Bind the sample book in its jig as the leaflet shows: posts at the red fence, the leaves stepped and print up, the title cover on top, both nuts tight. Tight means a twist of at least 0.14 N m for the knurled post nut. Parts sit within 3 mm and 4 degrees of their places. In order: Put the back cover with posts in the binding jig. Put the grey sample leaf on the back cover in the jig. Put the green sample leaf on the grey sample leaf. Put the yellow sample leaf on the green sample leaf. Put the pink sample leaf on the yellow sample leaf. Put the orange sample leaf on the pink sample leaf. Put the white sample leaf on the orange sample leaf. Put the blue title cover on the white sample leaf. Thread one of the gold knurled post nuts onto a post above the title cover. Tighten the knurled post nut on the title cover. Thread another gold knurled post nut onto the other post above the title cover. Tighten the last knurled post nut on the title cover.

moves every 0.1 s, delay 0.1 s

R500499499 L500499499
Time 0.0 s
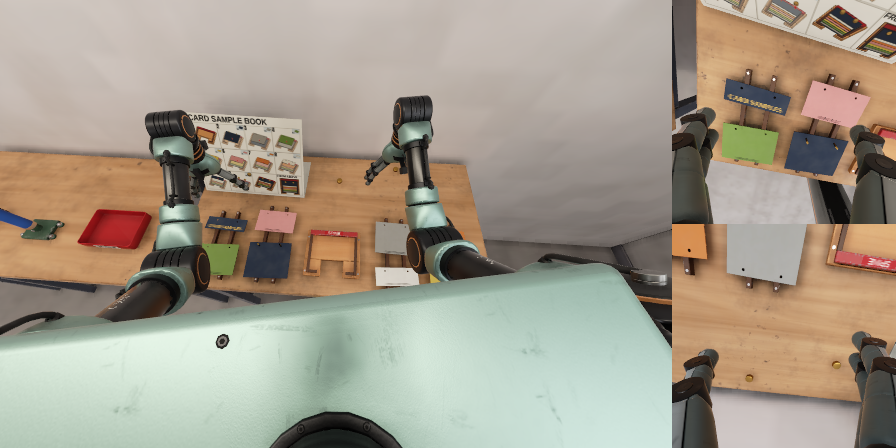C564 R544646362500600500401500487126t500425646i512574647m488574647e554613287 L409646347500600500599500513126t500575645i512426647m488426647e422610272

Rt500498499i500503499m500503499
Rt500490494i500510495m500510495
Rt500481487i500520488m500520488
Rt500477483i500524485m500524485
Rt500482485i500519486m500519486
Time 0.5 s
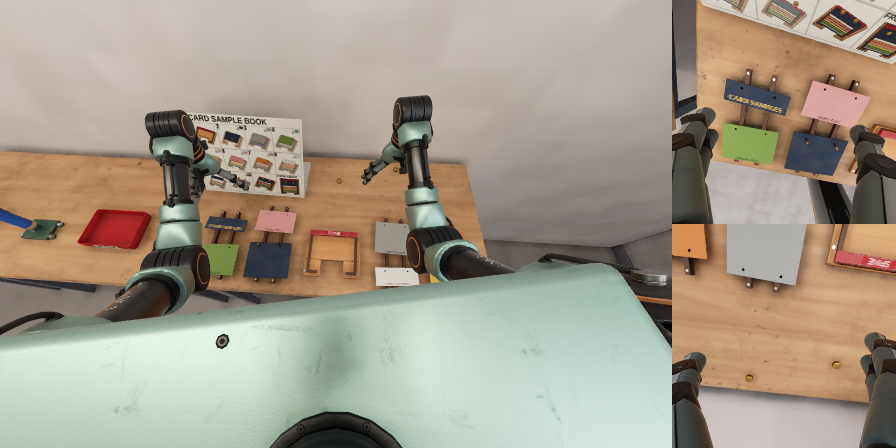C564 R544646362500600500401500487126t500412637i512587640m488587640e554613287 L409646347500600500599500513126t500575645i512426647m488426647e422610272

hold
Rt500496496
Rt500499499
Rt500500501i500499500m500499500
R501504497500509500500t500509508i500490506m500490506
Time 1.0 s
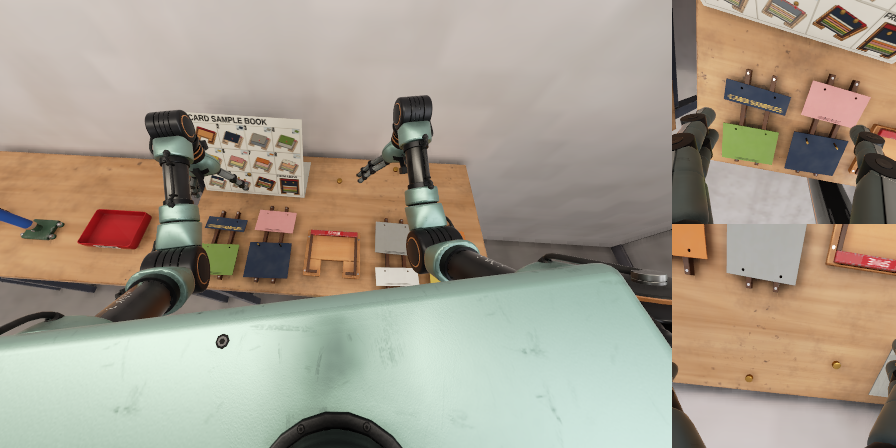C564 R544646362500600500401500487126t500398626i512600630m488600630e554613287 L409646347500600500599500513126t500575645i512426647m488426647e422610272

R500512494500524500500t500512510i500487508m500487508
R500518492500533500500t500512510i500488509m500488509
R500519491500536500500t500513510i500489508m500489508
R500519491500536500500t500511507i500494504m500494504
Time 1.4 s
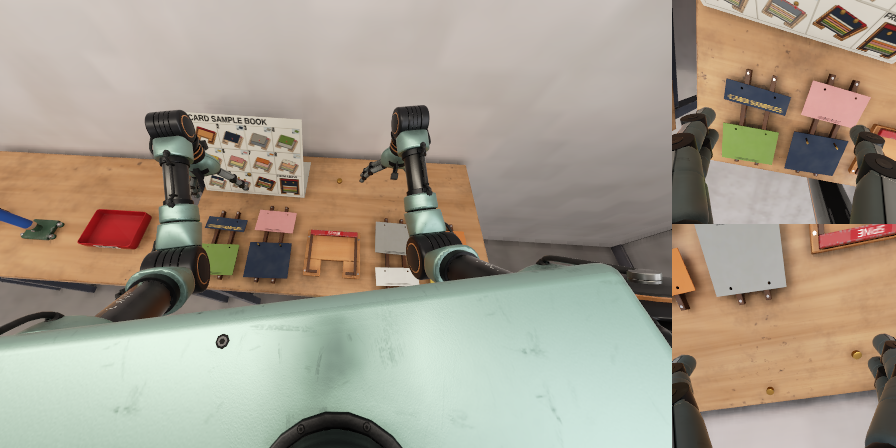C564 R543652359500600499403500524126t500410636i512587639m488587639e554615284 L409646347500600500599500513126t500575645i512426647m488426647e422610272

R500519492501536500500i500494503m500494503
R500519492501536500500i500495502m500495502
R500519491500536500500t500506502i500493503m500493503
R500518492500536500500t500499500i500499501m500499501
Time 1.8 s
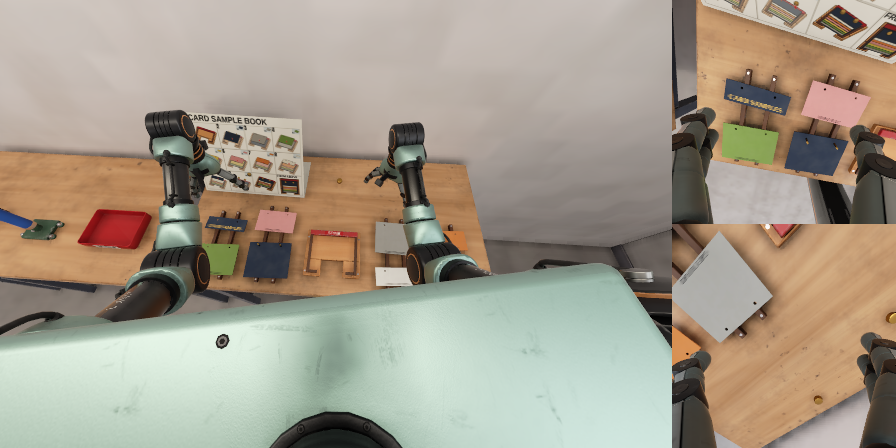C564 R543660356500600500429500571126t500420642i512579643m488579643e554618279 L409646347500600500599500513126t500575645i512426647m488426647e422610272

R500519492500537500500t500504502i500496502m500496502
R500519492500536500500t500496498i500502499m500502499
R499519492501535500500t500499499
R499518492501536500500t500498499
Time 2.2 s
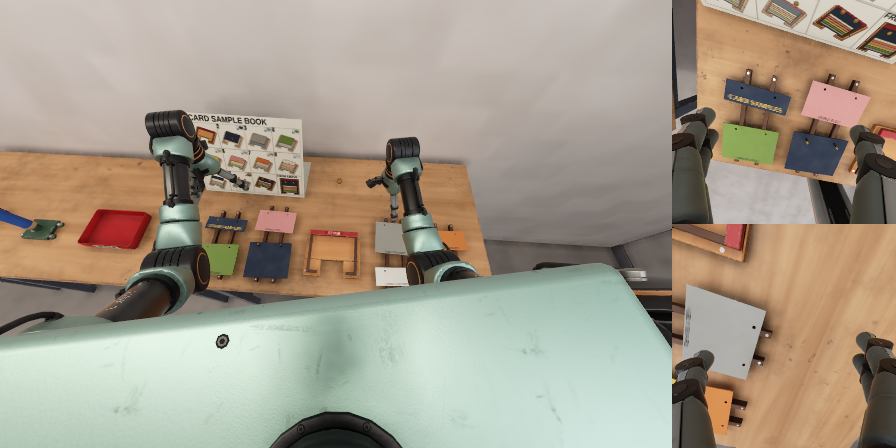C564 R543669353500600500477500597126t500421642i512577644m488577644e554620275 L409646347500600500599500513126t500575645i512426647m488426647e422610272

R500519491500536500500
R500519492500536500500
R499520492500538500500
R499515493500529500500
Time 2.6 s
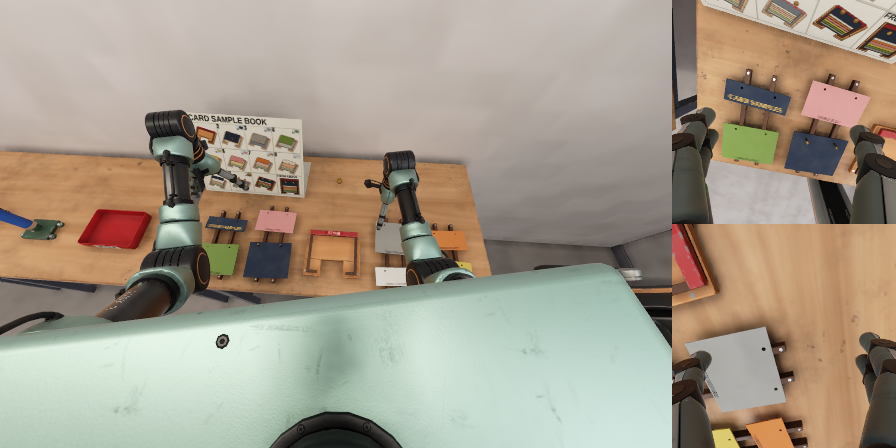C564 R543677351500600500525500597126t500420642i512579643m488579643e554621272 L409646347500600500599500513126t500575645i512426647m488426647e422610272

R500505496501513500500
hold
hold
hold
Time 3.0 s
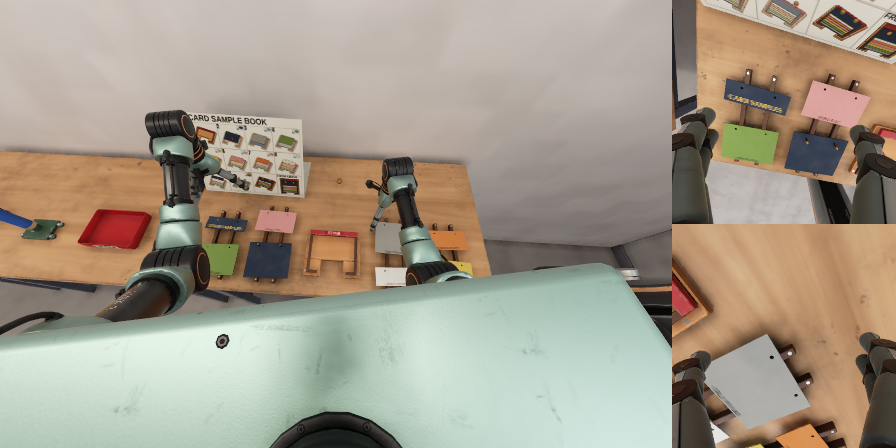C564 R543681349500600500549500587126t500420642i512579643m488579643e554622270 L409646347500600500599500513126t500575645i512426647m488426647e422610272

hold
hold
R501499498
R501498498
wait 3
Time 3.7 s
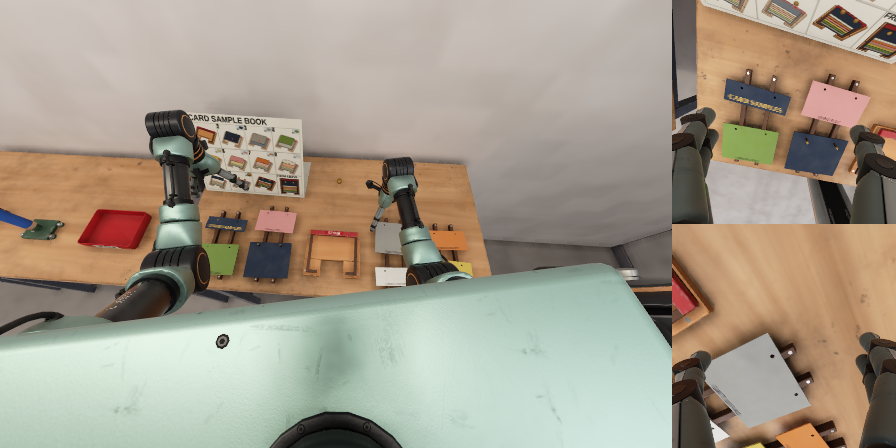C564 R543681349500600500549500587126t500420642i512579643m488579643e554622270 L409646347500600500599500513126t500575645i512426647m488426647e422610272

B498503504
B494512515
B487523530
R495497496 B480533544
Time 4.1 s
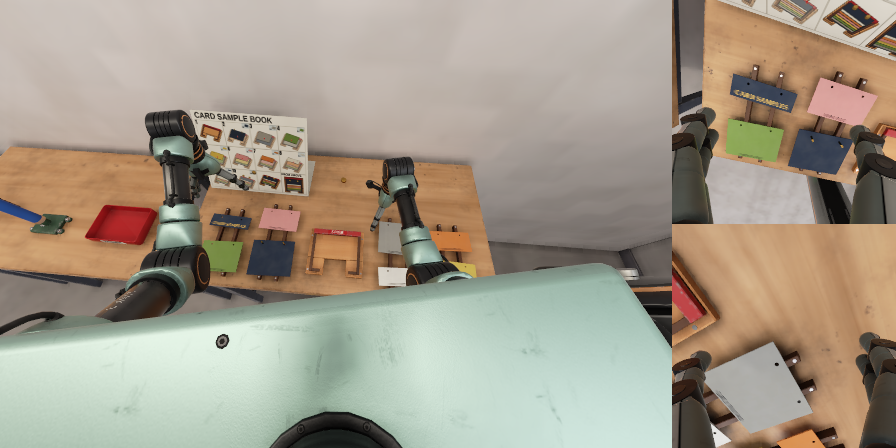C564 R542681348500600500549500587126t500420642i512579643m488579643e553622268 L408645347499600499599501513126t500575645i512426647m488426647e421610272

B475541556
B471548564
R499498498500500500500 B468551569
R502499499 B467552570
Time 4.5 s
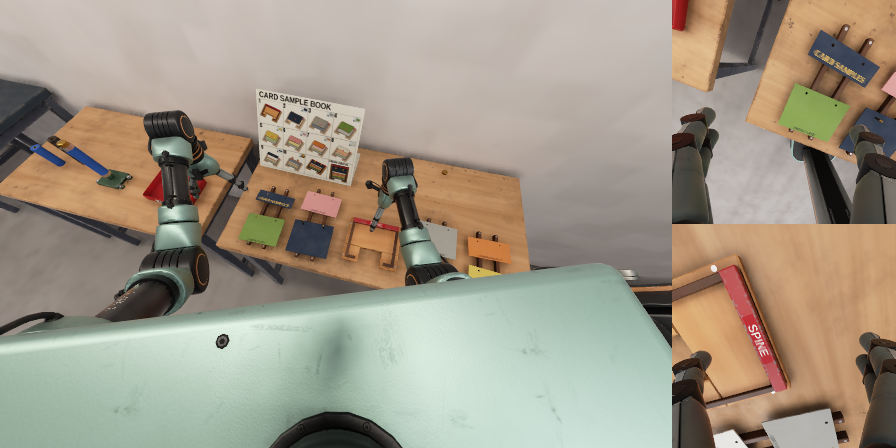C564 R542681348500600500549500587126t500420642i512579643m488579643e553622268 L408646347500600500599500513126t500575645i512426647m488426647e422610271

B469549568
B470547565
B475539555
B481531543
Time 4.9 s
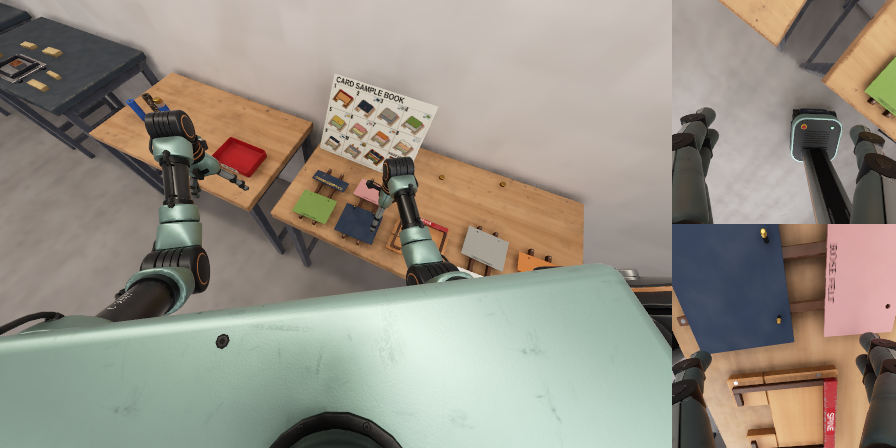C564 R543680349500600500549500587126t500420642i512579643m488579643e558622270 L409646347500600500599500513126t500575645i512426647m488426647e427610275

B488522530
B495511515
hold
hold
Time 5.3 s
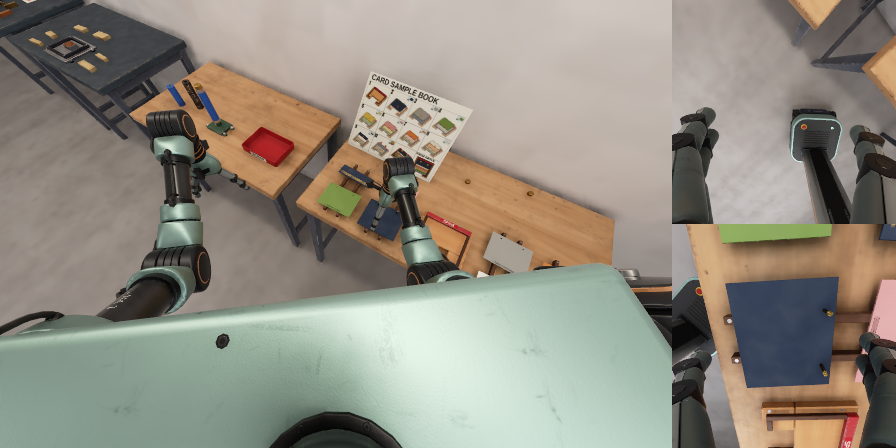C564 R544680350501600500549500587126t500420642i512579643m488579643e556622271 L410646348501600500599499513126t500575645i512426647m488426647e425610274

hold
hold
hold
hold
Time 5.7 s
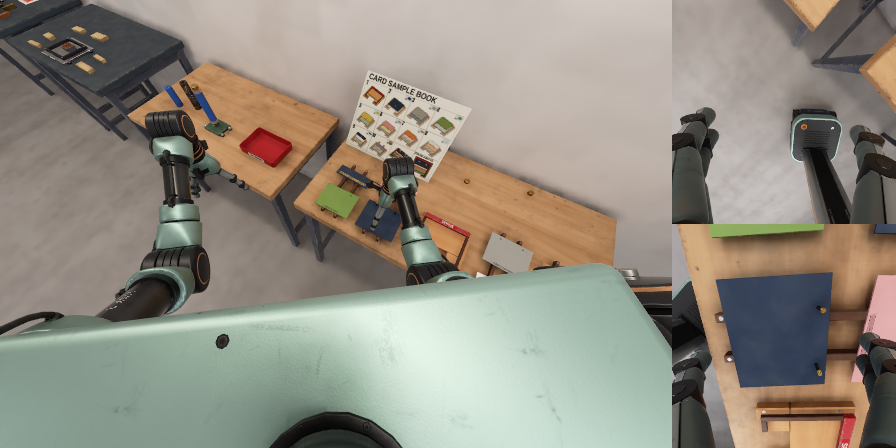C564 R542681348500600500549500587126t500420642i512579643m488579643e553622269 L408646347500600500599500513126t500575645i512426647m488426647e421610271

hold
L502499500
hold
Rt500502502
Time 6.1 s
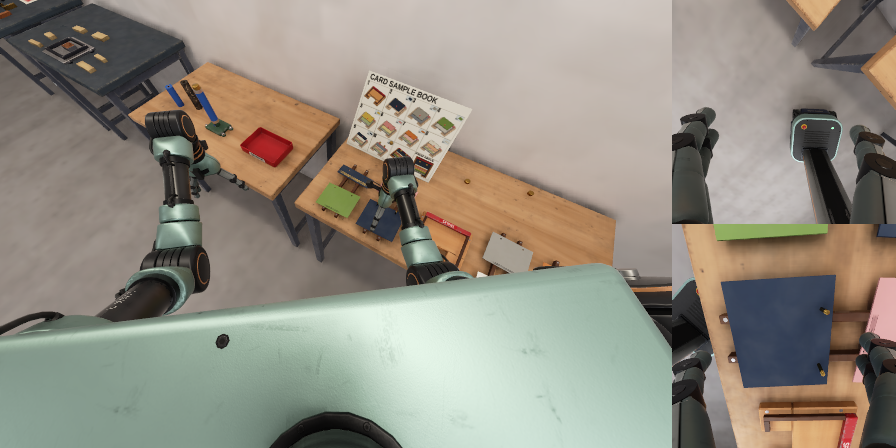C564 R543681349500600500549500587126t500420642i512579643m488579643e554622270 L409646347500600500599500513126t500575645i512426647m488426647e422610272

R501508496t500503502
R502520494t500502501i500501500m500501500
R502525494t500502501
R502522497t500505502i500497501m500497501
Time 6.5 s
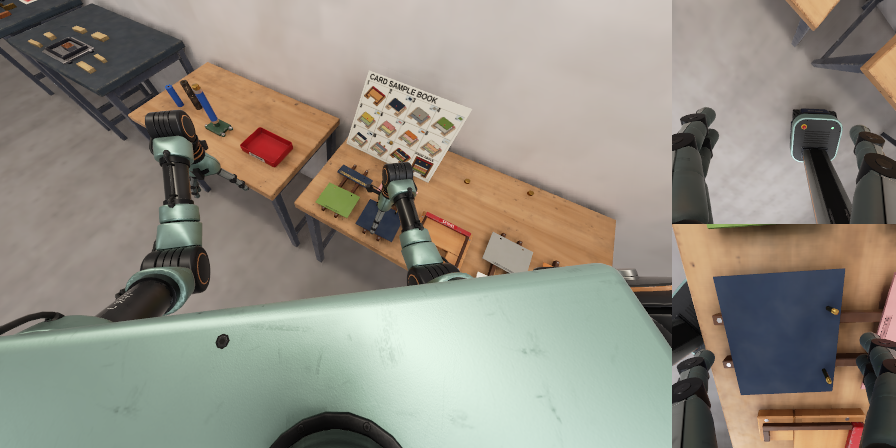C564 R543687348500600500549500587126t500422644i512580643m488580643e555622269 L409646347500600500599500513126t500575645i512426647m488426647e422610272

R502515499t500499500i500499501m500499501
R501509500t500501500i500498501m500498501
Rt500503501i500496502m500496502
R500500498t500499499i500498501m500498501
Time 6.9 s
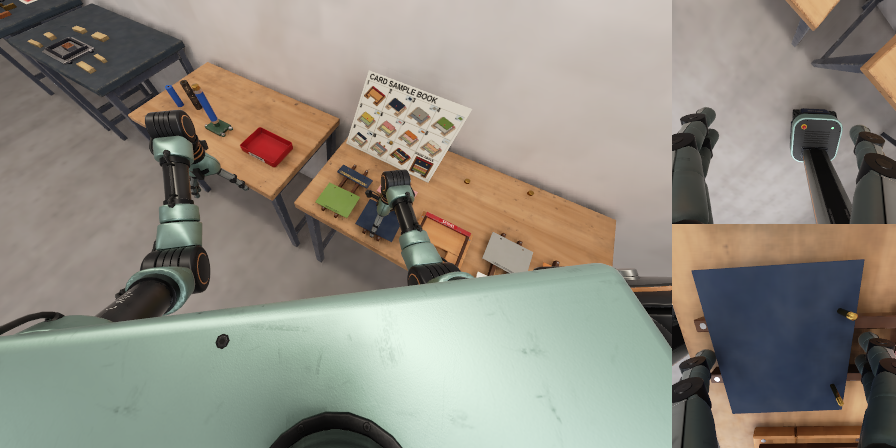C564 R544693347500600500549500587126t500424645i512578644m488578644e555622269 L409646347500600500599500513126t500575645i512426647m488426647e422610272

Rt500499500
Rt500503500i500492501m500492501
Rt500504501i500490501m500490501
Rt500506501i500493501m500493501
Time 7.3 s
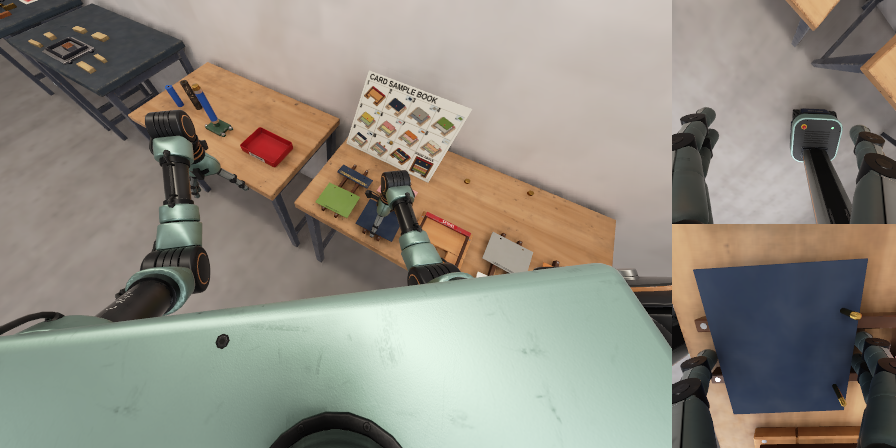C564 R544693347500600500549500587126t500425645i512574646m488574646e555622269 L409646347500600500599500513126t500575645i512426647m488426647e422610272

Rt500505502i500499501m500498501 L500499499
Rt500509503i500497502m500497502
Rt500512504i500493503m500493503
R501495499i500491503m500491503
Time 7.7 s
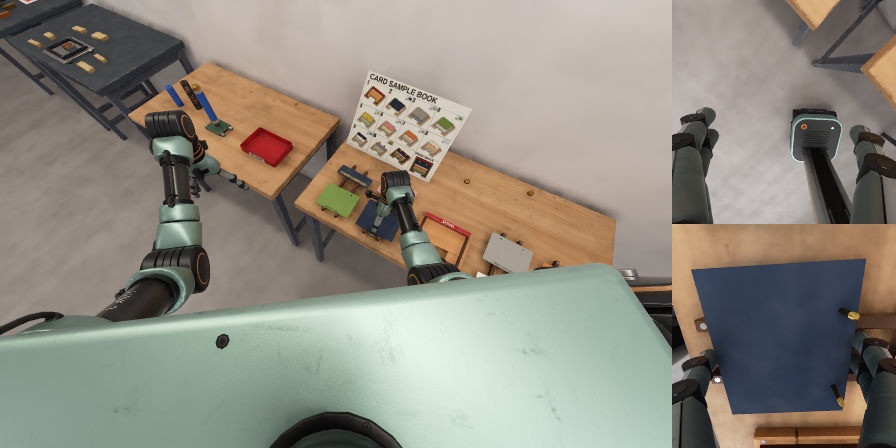C564 R544693347500600500549500587126t500427645i512572646m488572646e555622269 L409646347500600500599500513126t500575645i512426647m488426647e422610272

R501489499i500490503m500490503
R503480498
R505471496t500511503
R516473489500501500500i500491502
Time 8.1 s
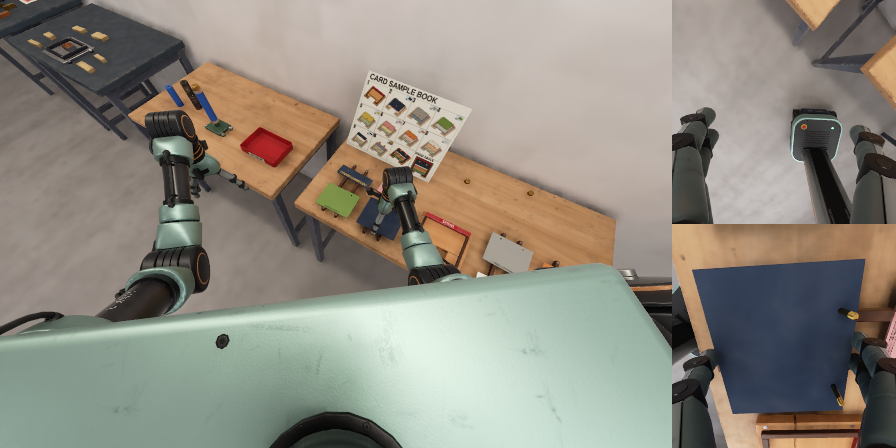C564 R544688347500600500549500587126t500427645i512571646m488571646e555623268 L409646347500600500599500513126t500575645i512426647m488426647e422610272

R529484481
R537494477
R539499476500501500500
R540501475
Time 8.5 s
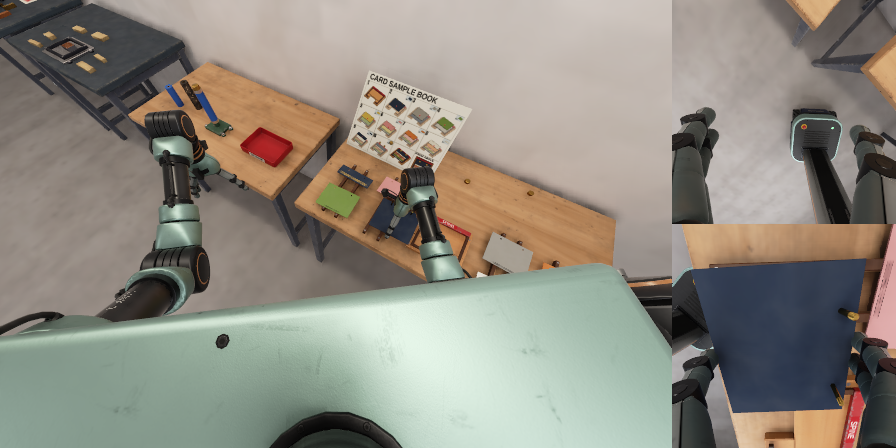C564 R555681341500600500550500587126t500427645i512571646m488571646e565625261 L409646347500600500599500513126t500575645i512426647m488426647e422610272

R539501475
R539501475499501500500
R539501475
R535501478500501500500
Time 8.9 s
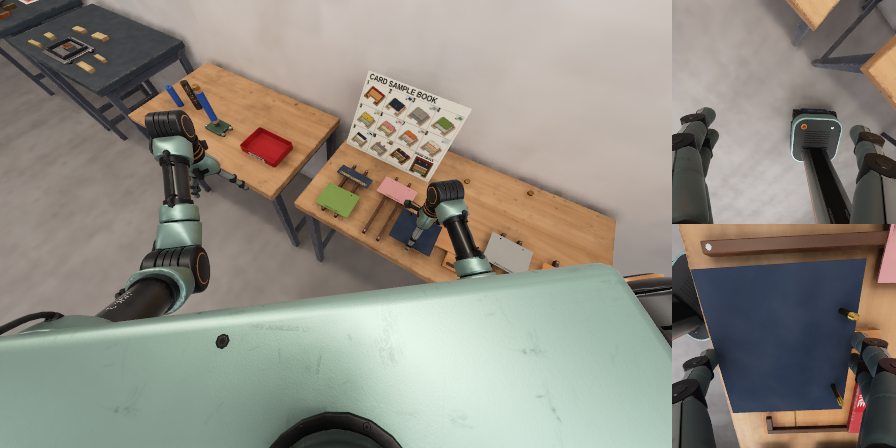C564 R572682330500600500551500586126t500427645i512571646m488571646e583623251 L409646347500600500599500513126t500575645i512426647m488426647e422610272

R528500481
R520500486
R512500491
R506499496
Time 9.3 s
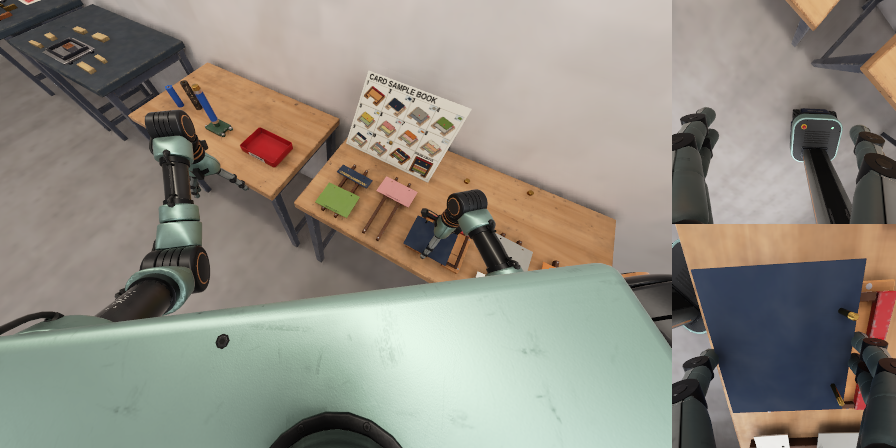C564 R585682323500600500552500586126t500427645i512571646m488571646e598617245 L408646348500600500599500513126t500575645i512426647m488426647e422610273

hold
R500499499
hold
hold
hold
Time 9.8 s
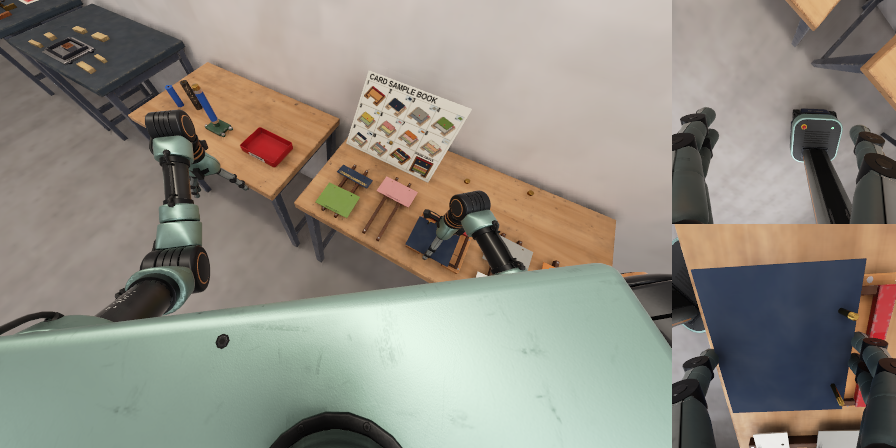C564 R586682322500600500552500586126t500427645i512571646m488571646e600616244 L409646348500600500599500513126t500575645i512426647m488426647e422610272

R512500503501501498500
R524503507503501496500
R527507509505500494500
R525510508505500494500
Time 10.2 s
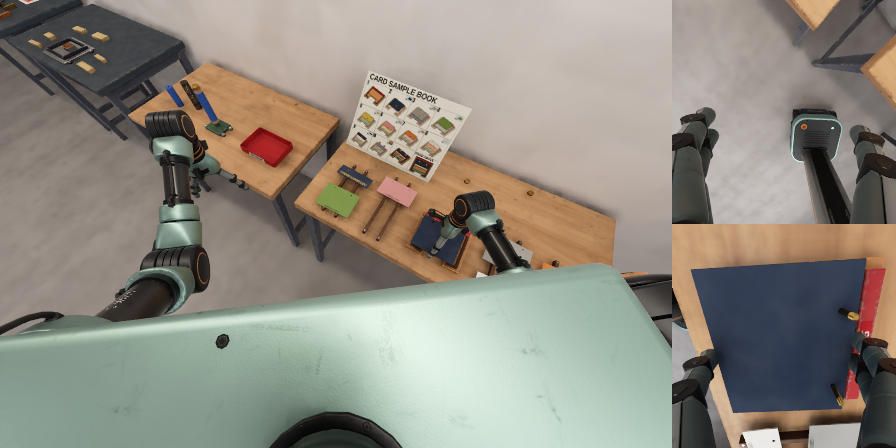C564 R592683324503600502552497585126t500427645i512571646m488571646e603615245 L409646348500600500599500513126t500575645i512426647m488426647e422610272

R514510504505500495500
R503508500504500496500
R499506498
R498505498
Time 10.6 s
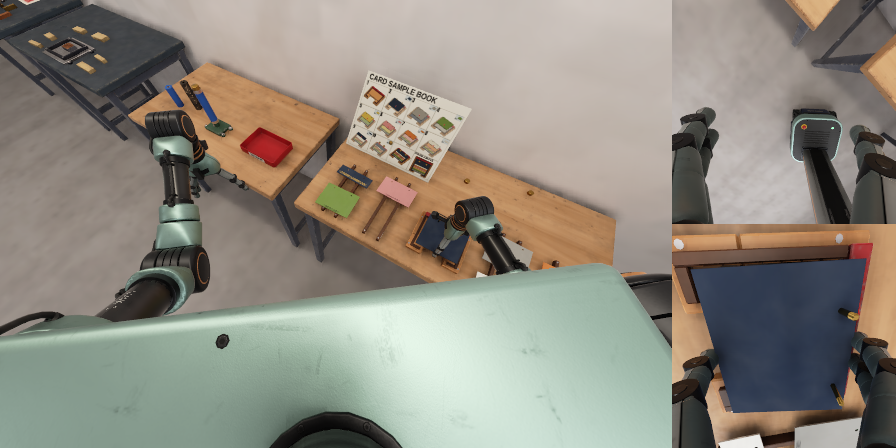C564 R598688326510599508552487585126t500427645i512571646m488571646e602615244 L408646348500600500599500513126t500575645i512426647m488426647e422610272

R499503498501500500500
R499502498502500501500
R499501498502500502500
R499501497501500502500t500508503i500493502m500494502
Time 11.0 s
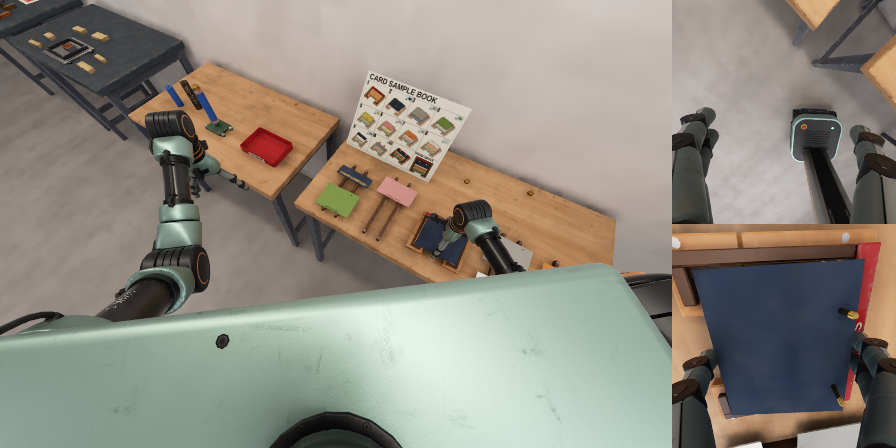C564 R598690326510599510552486584126t500427645i512571646m488571646e601615243 L408646348500600500599500513126t500575645i512426647m488426647e422610272

R499501497t500503501i500498501m500498501
R498500496t500499500i500501500m500501500
R498499496t500498500i500502500m500502500
R499498496t500496499i500502500m500502500
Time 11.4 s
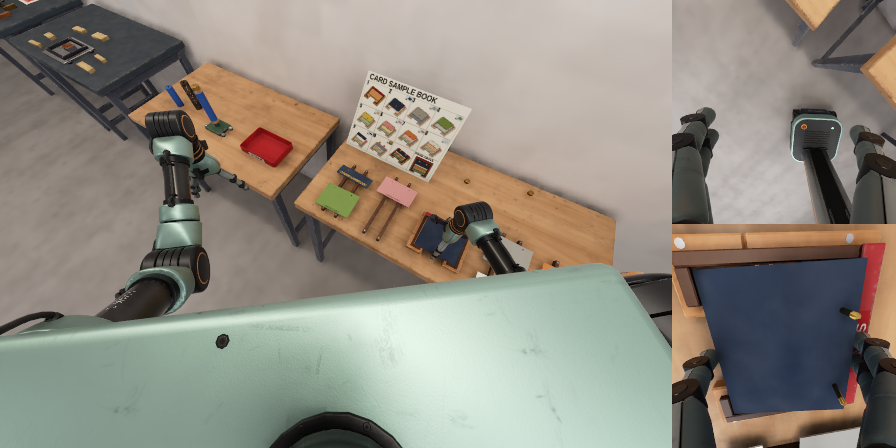C564 R597690325508599511552486584126t500427645i512573646m488573646e602615242 L408646348500600500599500513126t500575645i512426647m488426647e422610272

R499497497t500495499i500503500m500502500
R499496498500500501500t500490495i500510495m500509495
R500490500497500502500t500492495i500510494m500510494
R501484502494500504500i500506496m500506496
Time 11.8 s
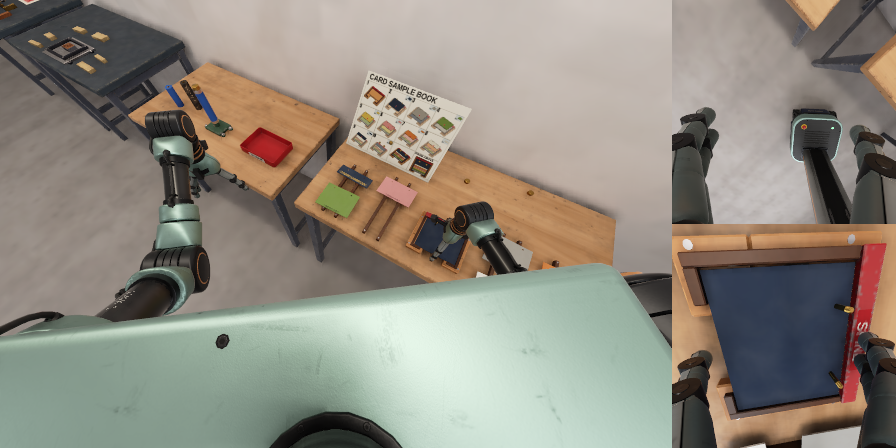C564 R597689325507599510552488584126t500418642i512581643m488580643e603614242 L409646348500600500599500513126t500575645i512426647m488426647e422610272

R500481504492500505500i500501499
R500480504492500505500
R499486502
Rt500501500
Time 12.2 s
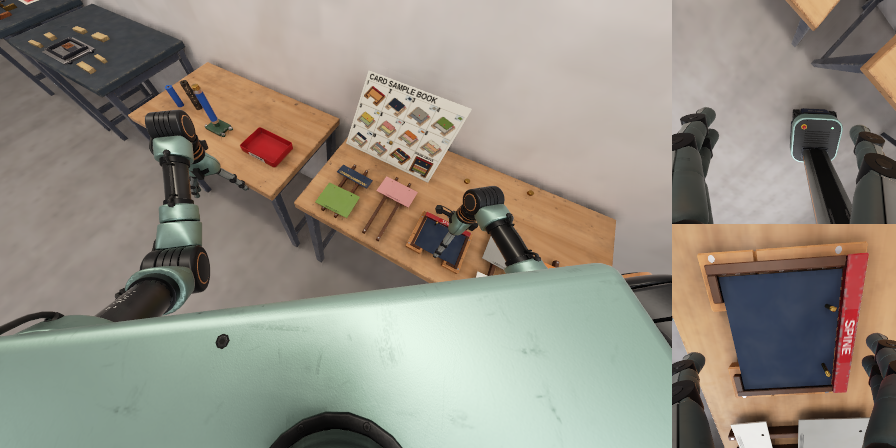C564 R597682326501600499552500585126t500415639i512584641m488584641e606612248 L408646348500600500599500513126t500575645i512426647m488426647e422610272

hold
hold
hold
hold
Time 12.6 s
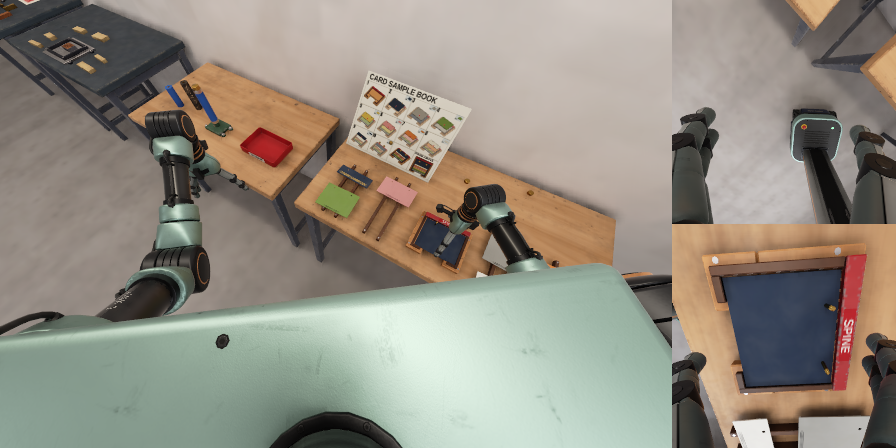C564 R597681326501600499552500585126t500416639i512584641m488584641e606612248 L409646348500600500599500513126t500575645i512426647m488426647e422610273

R499500500
R499500500
hold
hold
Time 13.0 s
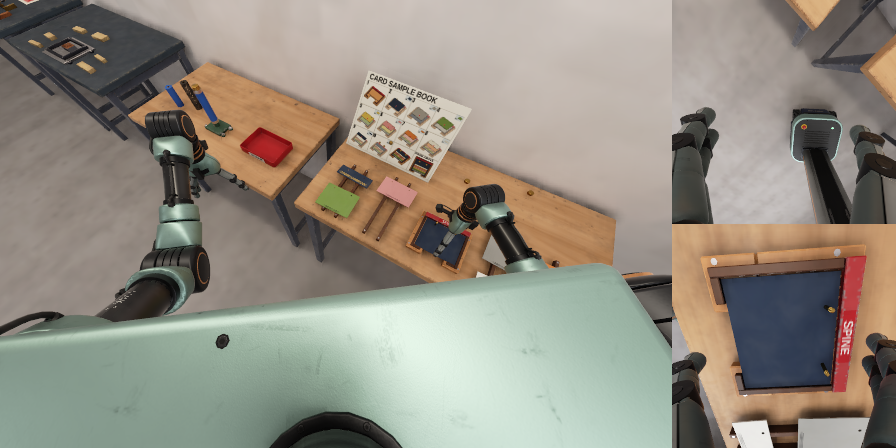C564 R597682327501600499553500585126t500416639i512584641m488584641e606612248 L408646348500600500599500513126t500575645i512426647m488426647e422610272

R514498496t500501501i500496502m500496502
R529498492t500502502i500496503m500496503
R539498489i500496503m500496503
R543498488500501501500t500504503i500496503m500496503
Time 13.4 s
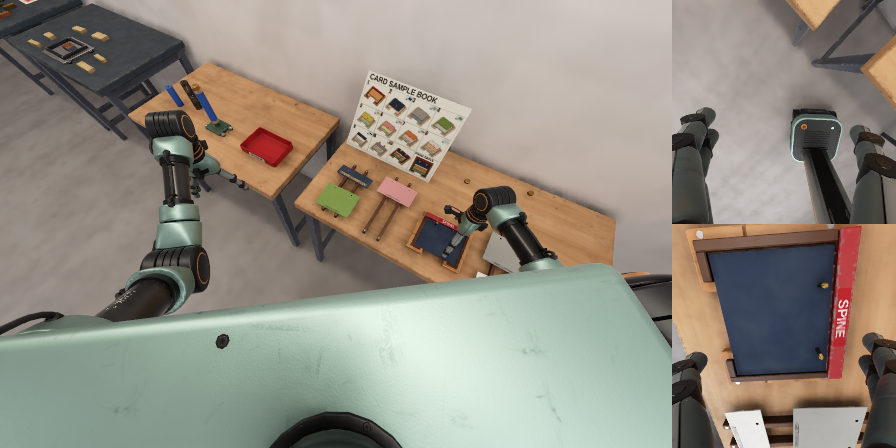C564 R603681325501600499553500585126t500416640i512581642m488581642e611608248 L409646348500600500599500513126t500575645i512426647m488426647e422610272

R547497488t500504503m500496502
R546497489t500502501i500497501
R545497488501501500500t500505502i500494502m500494502
R546497487t500502500i500499500m500499500
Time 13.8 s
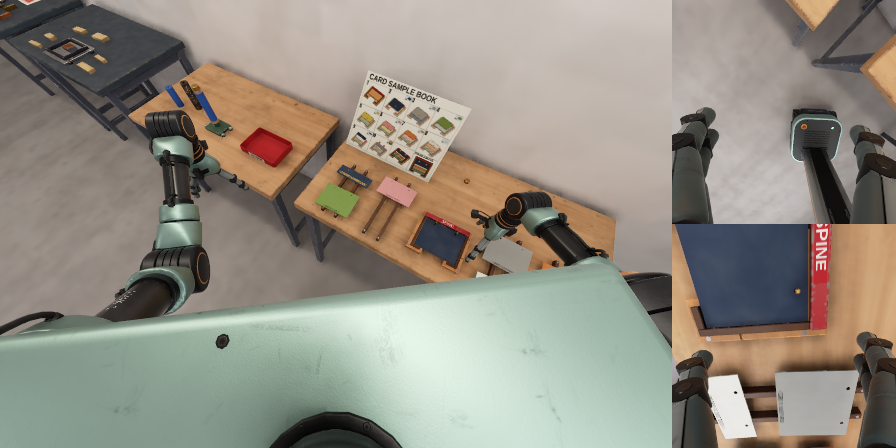C564 R625681320500600499553501585126t500421643i512577645m488577645e623596246 L408646348500600500599500513126t500575645i512426647m488426647e422610272

R545497488i500501500m500501500
R543498488t500499500
R539498489501501500500
R533498491
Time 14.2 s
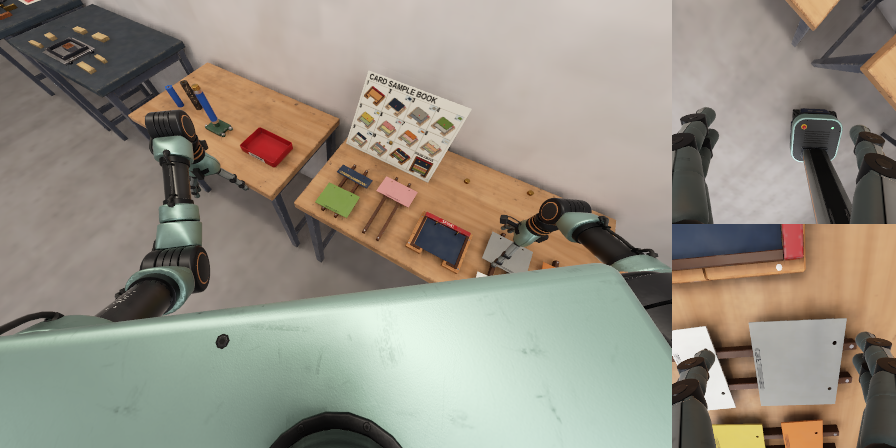C564 R645680316500600500554500584126t500422644i512577645m488577645e630585247 L408646348500600500599500513126t500575645i512426647m488426647e422610272

R523497493
R513498495
hold
R500498498
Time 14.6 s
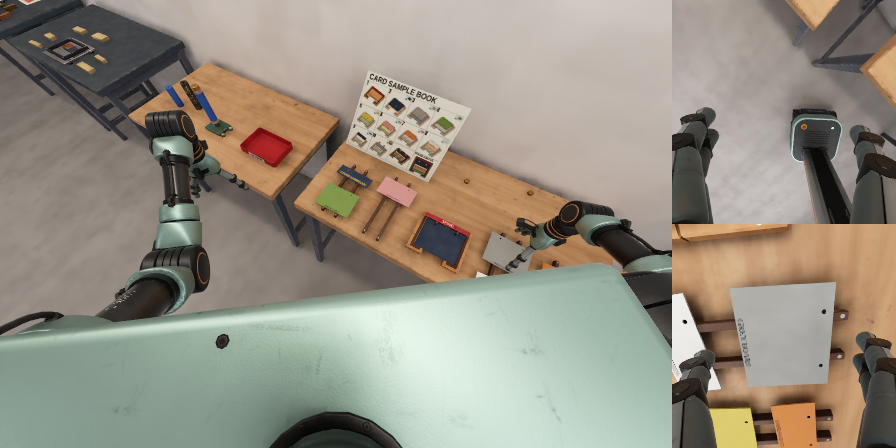C564 R654680314500600500555500584126t500422644i512577645m488577645e631583248 L408646348500600500599500513126t500575645i512426647m488426647e422610272

R499498499
hold
R499501499t500502501i500498501m500497501
R499512499
